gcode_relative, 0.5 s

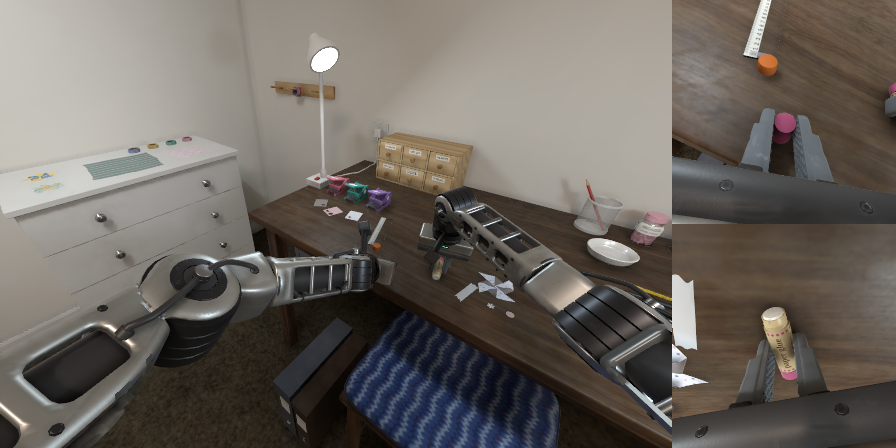R 624 -312 16, 22 -13 -97, 50 87 0, 19. L 644 -161 21, 72 -42 -55, -50 -87 1, 19. Camera 129 -8 471, 84 -8 -53, -9 -100 0

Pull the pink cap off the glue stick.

T1 G91 G1 X-0.6 Y0.2 Z0.0 A0.0 B0.0 C0.0 S59.9
T2 G91 G1 X0.0 Y0.0 Z0.0 A0.3 B0.0 C0.0 S59.9
